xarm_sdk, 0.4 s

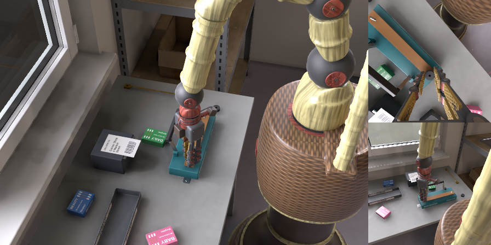R 410 81 827, 0 0 -100, -69 73 0, 25. Camera 233 1126 2098, 13 -68 -72, -99 -17 -1
arm.set_servo_cartesian([410.2, 80.8, 826.5, -179.9, -0.1, -136.7])
arm.set_gripper_position(163)

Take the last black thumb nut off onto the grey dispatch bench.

arm.set_servo_cartesian([411.4, 81.8, 827.0, -180.4, 0.0, -78.7])
arm.set_gripper_position(138)
